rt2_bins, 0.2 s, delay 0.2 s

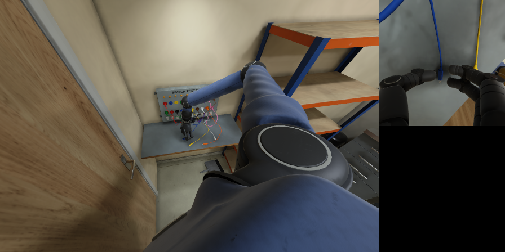R 643 -535 31, 1 7 -100, -98 18 1, 23, tips 0 -23 159, 15 22 160, -15 22 160. Base. Head -44 46. Camera 114 -66 915, 49 -48 -73, -70 -72 0

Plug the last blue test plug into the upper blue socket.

0 128 128 121 128 128 128 228 128 131 128 128 124 128 128 124 128 128 128 128 128 128
